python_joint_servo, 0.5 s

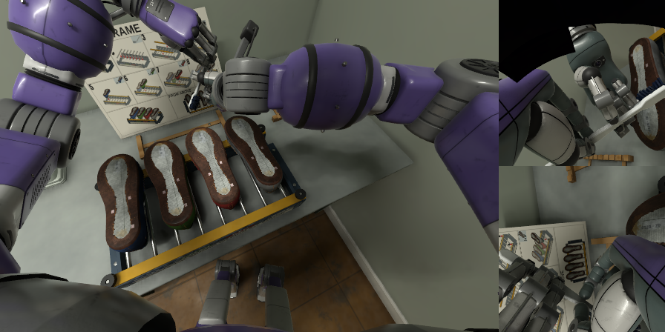R joints 96 18 -91 112 29 -62 -155, 493 166 244, 43 89 -13, 41 -32 -85, 1, tips 18 34 106, 19 55 107, 6 44 66, -10 41 59. L joints 74 36 -24 85 101 -96 -89, 521 147 275, 32 -37 -87, 48 86 -18, 0, tips 16 -37 124, 21 -52 125, 5 -52 124, -13 -51 122. Torso joints 468. Base. Head 6 63. Camera 131 6 536, 45 5 -89, 10 -100 0
right.servo_j([1.680, 0.307, -1.581, 1.953, 0.509, -1.085, -2.710])
right.gripper.move(0.001)
right.move_thumb(0.018, 0.034, 0.106)
right.move_index(0.019, 0.055, 0.107)
right.move_middle(0.006, 0.044, 0.066)
right.move_ring(-0.010, 0.041, 0.059)
left.servo_j([1.283, 0.630, -0.427, 1.489, 1.771, -1.673, -1.546])
left.gripper.move(0.000)
left.move_thumb(0.016, -0.037, 0.124)
left.move_index(0.021, -0.052, 0.125)
left.move_middle(0.005, -0.052, 0.124)
left.move_ring(-0.013, -0.051, 0.122)
torso.move(0.468)
base.move(0.000, 0.000, 0.000)
head.move(0.100, 1.099)

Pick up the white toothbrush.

right.servo_j([1.680, 0.305, -1.581, 1.951, 0.509, -1.085, -2.711])
right.gripper.move(0.014)
right.move_thumb(0.017, 0.027, 0.107)
right.move_index(0.017, 0.067, 0.108)
right.move_middle(0.006, 0.044, 0.068)
right.move_ring(-0.010, 0.040, 0.065)
left.servo_j([1.281, 0.630, -0.426, 1.491, 1.771, -1.671, -1.544])
left.move_thumb(0.020, -0.075, 0.103)
left.move_index(0.019, -0.031, 0.115)
left.move_middle(0.005, -0.043, 0.120)
left.move_ring(-0.012, -0.045, 0.119)
head.move(0.100, 1.098)
